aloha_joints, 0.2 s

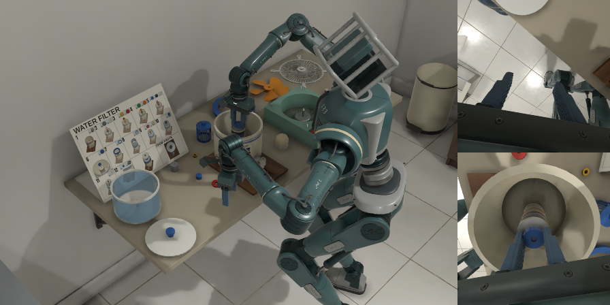R joints 124 6 -120 88 -53 70 169, 445 10 911, 0 1 -100, 98 -22 0, 29. L joints 96 87 -79 119 99 -104 33, 339 398 925, 1 0 -100, 0 -100 0, 64. Torso joints 271. Base. Camera -133 1730 2297, 26 -72 -64, -94 -34 0
[1.678, 1.525, -1.378, 2.076, 1.720, -1.821, 0.571, 0.58, 2.157, 0.112, -2.086, 1.537, -0.932, 1.219, 2.943, 0.26, 0.271, 0.000, 0.000, 0.000]

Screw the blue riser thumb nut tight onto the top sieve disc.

[1.679, 1.525, -1.378, 2.076, 1.720, -1.821, 0.572, 0.58, 2.155, 0.112, -2.086, 1.538, -0.928, 1.223, 2.942, 0.38, 0.271, 0.000, 0.000, 0.000]
